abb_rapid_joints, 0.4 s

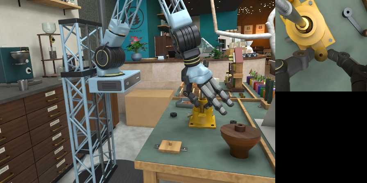R joints 19 28 -21 120 44 41 -39, 564 -261 106, 21 23 -95, 83 -56 4, 21, tips 0 -24 175, 30 104 173, 0 20 177, -30 106 172. Torso joints 480. Camera 544 -1110 349, -28 94 -21, 96 27 -6
MoveAbsJ [18.9,27.7,-20.5,119.9,44.2,41.4,-39.1], vmax, fine, tool0;
g_MoveTo 21.0;
Set_thumb [0.0,-23.9,175.1];
Set_index [30.3,103.8,172.9];
Set_middle [0.0,20.4,177.3];
Set_ring [-30.3,105.9,171.7];
Set_torso [480.0];

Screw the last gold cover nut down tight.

MoveAbsJ [13.8,24.9,-24.4,125.7,53.6,31.8,-20.8], vmax, fine, tool0;
g_MoveTo 5.5;
Set_thumb [0.0,-5.9,168.5];
Set_index [30.3,107.8,170.3];
Set_middle [0.0,-6.7,165.3];
Set_ring [-30.3,107.8,170.1];
